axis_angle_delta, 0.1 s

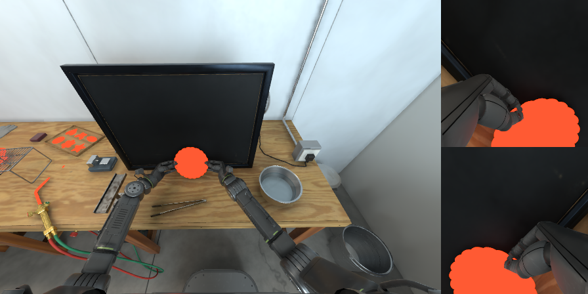R 571 63 872, 38 92 0, 86 -36 -37, 0, tips 13 34 104, 15 45 106, 3 43 105, -10 43 102, -22 39 91. L 566 217 871, 43 -90 1, -84 -39 38, 0, tips 13 -37 103, 17 -47 106, 3 -46 106, -11 -45 102, -23 -43 91. Base. Head 0 46. Camera 134 1 1430, 70 0 -72, 0 -100 0

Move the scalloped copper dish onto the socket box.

right position: -1.0 0.1 1.2; rotation: 0.45 -0.08 -0.89 0.2; thumb: 0.1 1.6 -0.7; index: 0.1 -1.3 -0.5; middle: 0.1 -0.4 -0.2; ring: 0.1 -0.3 -0.1; little: 0.1 0.0 0.0
left position: -1.0 -0.2 1.3; rotation: -0.65 -0.60 0.48 0.2; thumb: 0.2 -1.3 -0.5; index: 0.0 1.2 -0.4; middle: 0.0 0.6 -0.3; ring: 0.0 0.2 -0.1; little: 0.0 0.0 0.0
base: 0.0 0.0 0.0
head: -0.1 0.0
